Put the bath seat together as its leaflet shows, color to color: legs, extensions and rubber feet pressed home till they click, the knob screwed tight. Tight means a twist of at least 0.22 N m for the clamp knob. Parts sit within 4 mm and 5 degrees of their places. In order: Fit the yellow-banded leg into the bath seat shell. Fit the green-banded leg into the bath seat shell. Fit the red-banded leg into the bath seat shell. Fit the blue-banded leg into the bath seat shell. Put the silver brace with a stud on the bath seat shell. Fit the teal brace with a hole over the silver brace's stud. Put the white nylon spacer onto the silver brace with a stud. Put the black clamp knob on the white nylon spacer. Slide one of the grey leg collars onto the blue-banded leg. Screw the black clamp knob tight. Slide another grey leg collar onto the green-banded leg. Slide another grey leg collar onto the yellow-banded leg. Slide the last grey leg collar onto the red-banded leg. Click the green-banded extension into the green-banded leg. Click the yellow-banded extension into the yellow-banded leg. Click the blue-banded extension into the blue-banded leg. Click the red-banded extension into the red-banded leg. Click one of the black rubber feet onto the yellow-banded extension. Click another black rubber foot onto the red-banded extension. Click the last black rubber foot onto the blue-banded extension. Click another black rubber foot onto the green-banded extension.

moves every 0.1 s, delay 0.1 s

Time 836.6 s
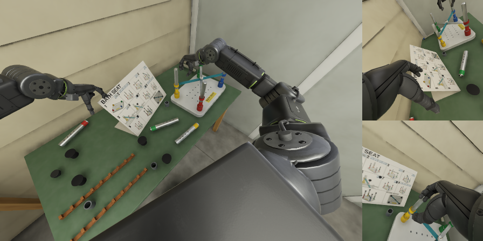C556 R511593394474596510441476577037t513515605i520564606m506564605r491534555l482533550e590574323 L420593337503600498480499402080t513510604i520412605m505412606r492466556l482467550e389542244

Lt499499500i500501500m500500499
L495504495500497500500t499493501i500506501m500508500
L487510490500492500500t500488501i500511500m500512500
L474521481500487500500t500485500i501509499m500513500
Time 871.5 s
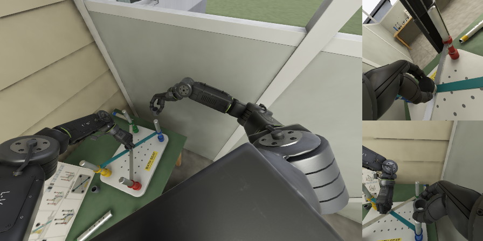C556 R473617348457578455428500569027t513516604i520555605m505557605r492536547l482535543e577593320 L432659318500600499411501545033t512485604i520438605m505439605r492465547l482465543e417572271

Lt501501500i500499500m499500500r500501500l500501501
Lt501502500i500499500m499499500r500501500
L500500498500499500500t501502500i500498500m500499500
L500500498500490500500t500502500i500498500m500498500e492502493
L500500498500479500500t500505500i500495500m500494500r500500501l500500501e480501484
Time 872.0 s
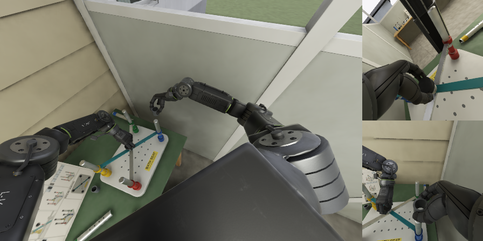C556 R473617348457578455428500569027t513516604i520555605m505557605r492536547l482535543e577593320 L432659318500600499410501543038t513487604i520436605m505437605r492466548l481466544e416572271

L499499498501462500500i500495500m500493500r500500503l501501503
L499499498501449500500t500503500i500496500m501495500r500501503
L499498499501439500500r500500505
L500498499500434500500l500499503
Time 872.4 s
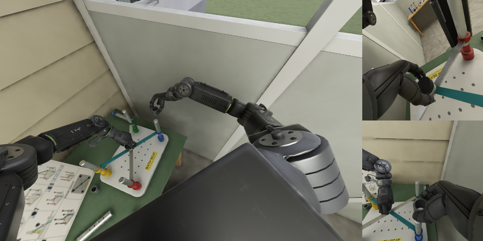C556 R473617348457578455428500569027t513516604i520555605m505557605r492536547l482535543e577593320 L432659318499600500400499499048t513491604i520431605m505430605r492467551l482467547e405569263

L500497499500432499500l500500503
L501498499501432499500r500500502l500500502
L502498499501432499500t500499500l500500501
L502498499502432498500l500500501e506464515
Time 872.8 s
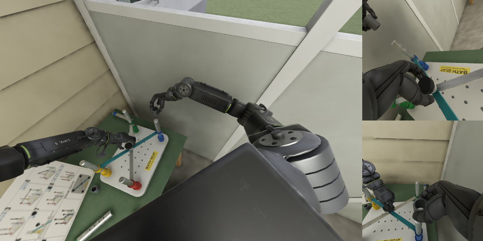C556 R473617348457578455428500569027t513516604i520555605m505557605r492536547l482535543e577593320 L433659318499600499425499433048t513492604i520431605m506430605r492466555l482467549e398561257

L500497499502432499500r500500501e510473517
L497498498501432500500e504493506
L495500496499432501500e499516496
L496502494498432501500e495539485
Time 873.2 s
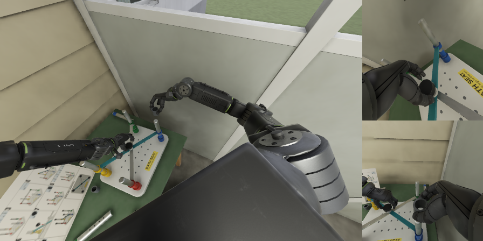C556 R473617348457578455428500569027t513516604i520555605m505557605r492536547l482535543e576593320 L433658319502600502488502401048t512492604i520431605m506430605r492466555l482467550e399556259

L497502493497432501500e499551484
Rt500515497i499495499 L498501494497434501500t500497500i500503500m500503500
L499501494498442501500t500495500i500505500m500505500
L500500496499454501500t500495500i500505500m500505500
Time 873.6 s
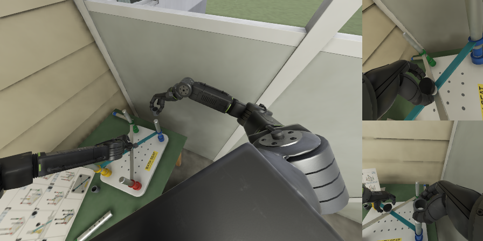C556 R473617348457578455428500569027t513517604i520555606m505557606r492536547l482535543e577593320 L432659318501600501555500416043t513489604i520433605m506433605r492466555l482467550e400570256

L501500497499470501500t500495500i500505500m500505500
Lt500496500i500505500m500505500
Lt500501500i500505500m500505500
L500500499500500500500t501500500i500501500m500501500
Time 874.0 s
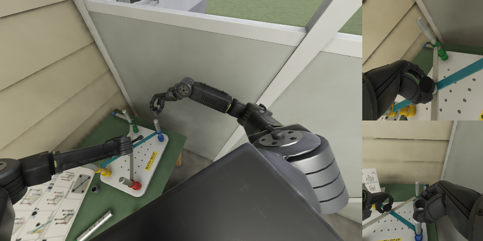C556 R473617348457578455428500569027t512517604i520555606m505557606r492536547l482535543e576593320 L432659318500600500575500433036t512486605i520437606m506438606r492466555l482467550e403574258

L500500499500511500500t501491499i499503499m500503499r500500499l500500499e496493499
L500500498500524500500t502482497i499507499m499506498r500500498l501500498
L500500499500543500500t502477495i499510498m499509497r500500497
L500500499500558500500l501500498
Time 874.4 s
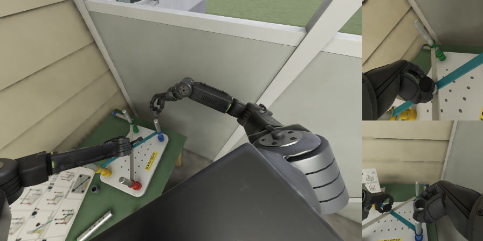C556 R473617348457578455428500569027t512517604i520555606m505557606r492536547l482535543e576593320 L432659318500600500560500420033t513484604i520438605m505439605r492466554l482467548e400571256

L500499499500569500500t501478495i499512498m500510497r500500498l500500498
L500499498501575499500r500500498l500500498e487468494
L500499498501577499500r500500498l500500498
L500499498501578499500i499512497r500500498
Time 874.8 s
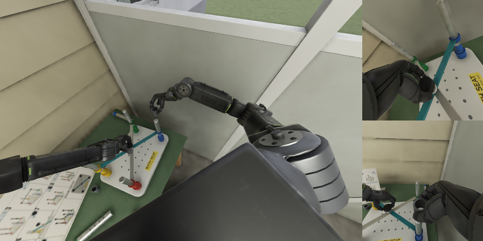C556 R473617348457578455428500569027t512517604i520555606m505557606r492536547l482535543e577593320 L432659318500600500490500401033t512484605i520438606m505439605r492466551l482467546e396563254

L500499498500577500500r500500498l500499498
L500499498500577500500e524488532
L500498498500577500500r499499498l500499498e524507527
L500499497499578500500e523528519
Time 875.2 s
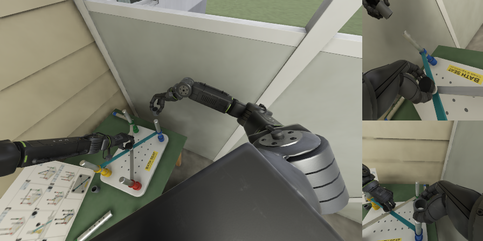C556 R473617348457578455428500569027t512517604i520555606m505557606r492536547l482535543e577593320 L433659319501600501420501440033t512485605i520439605m505440605r492466549l482466544e401557262

L499499497499578501500e527540518
L498499497499575502500e533546519
Rt502514497i499494498m500492497 L497499496499565502500t501478494i499510498r500499499l500499499
L498499496498551501500
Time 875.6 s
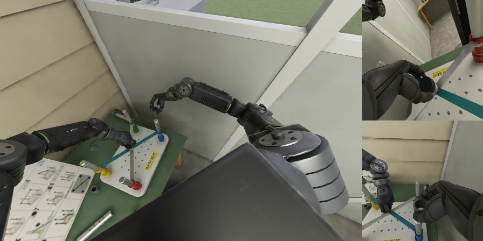C556 R473617348457578455428500569027t512517604i520555606m506557606r492536547l482535543e577593320 L433659318500600501401500516033t513485605i520439605m505440605r491465548l482466543e409568267

L499499497499533501500
L500499498499518500500
hold
hold
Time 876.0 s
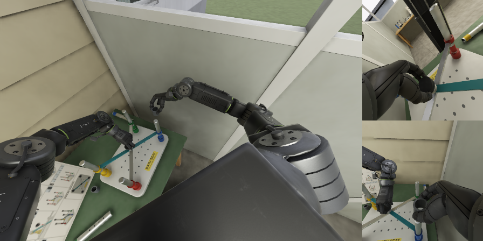C556 R473617348457578455428500569027t513517604i520555605m506557605r492536547l482535543e577593319 L432659318500600500410501543033t512484604i520438605m505439605r492465547l482465543e416572271

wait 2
Lt501484497i499509499m500508498r500499500
L499499498t500494499i500503499m500503499
Lt500501500i500499500m500499500r500501500
L499500498500498500500t500501500i500499500m500499500r500501500
L500500498500490500500t500502500i500498500m500498500
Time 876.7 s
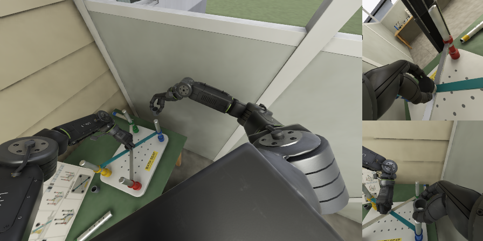C556 R473617348457578455428500569027t513517604i520555605m506557605r492536547l482535543e577593320 L432659318500600499410501543036t511486604i520436606m505437605r492465547l482465542e416572271

L500500498500479500500t500502500i500498500m500498500
L499499498501463501500t501505500i500495500m500494500r500500501l500500501
L500499498501449500500t501505500i500495500m500494500r500500503l500501503
L500498498501439500500r500501503
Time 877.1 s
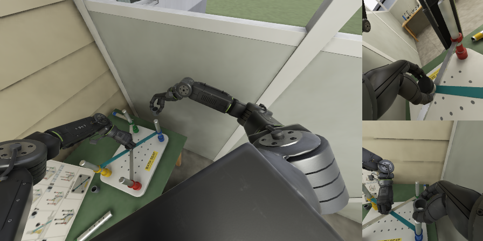C556 R473617348457578455428500569027t513517604i520555605m506557605r492536547l482535543e577593320 L432659318499600500401499514045t512490605i520432606m505432606r492465548l482465544e409569266

L500498498500434499500r500501506l501502505
L500497498500432499500m501500500l500500503
L501498498501432499500l500500503
L501498499501432499500r500500502
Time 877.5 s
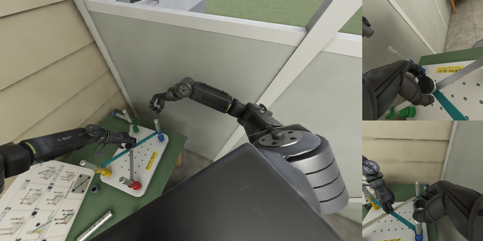C556 R473617348457578455428500569027t513517604i520555605m506557605r492536547l482535543e577593320 L432659318499600499416499446048t512492604i520431606m505430605r492466554l482466548e399562258

L502498499502432499500t500499500
L500498499501432499500l501501501e509477515
L498499498501432500500l501501501e505494507
L496500497500432501500e499517496
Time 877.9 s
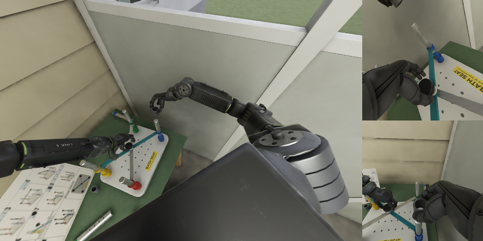C556 R473617348457578455428500569027t513517604i520555605m506557605r492536547l482535543e576593320 L433658319502600501472502404048t512491604i520431606m506430605r492466555l482467549e399554260

L497501495499432501500e496540486
L498501494498432501500e498554482
L498501494497434501500i500503500m500503500e507554490
Rt500514497 L499501494498442500500i500505500m500505500e513542499
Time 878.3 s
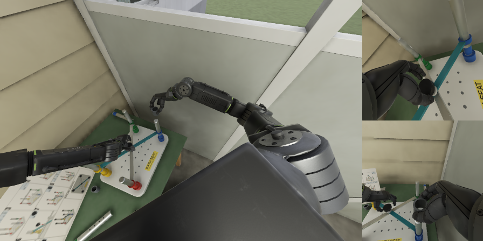C556 R473617348457578455428500569027t513517604i520555605m506557605r492536547l482535543e577593320 L432658319501600501542501409047t512491604i520431606m506431606r492466555l482467550e399567256

L500500496499454501500m500505500
L501500497500470501500i500505500m500506500
L501500498500483501500i500506500m500506500
Li500506500m500506500
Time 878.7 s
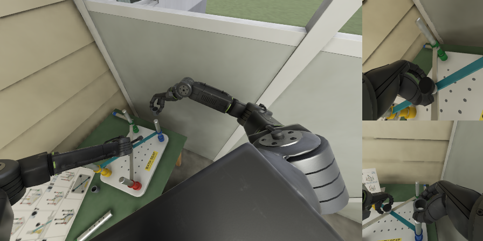C556 R473617348457578455428500569027t513517604i520555605m506557605r492536547l482535543e576593320 L432659318500600500575500434041t512491604i520437606m506438606r492466555l482467550e402574257

L500500499500500500500t500501500i499503500m500501500
L500500498500511500500t501494500i499503499m500503499
L500500498500525500500t501486499i499506499m499506498r500500498l500500498
L500499498500543500500t501479497i499510498m499510497e483481488
